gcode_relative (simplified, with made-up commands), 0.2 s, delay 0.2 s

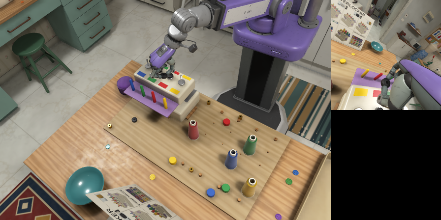R 608 -186 274, -1 0 -100, 88 -47 -1, 3, tips 18 31 104, 18 65 104, 7 33 70, -8 29 64, -17 31 56. Base. Camera 1132 288 1037, -42 -40 -81, -56 82 -11

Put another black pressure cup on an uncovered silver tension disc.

G91 G1 X-20.2 Y-42.2 Z1.1 A0.1 B0.1 C5.5 S0.0
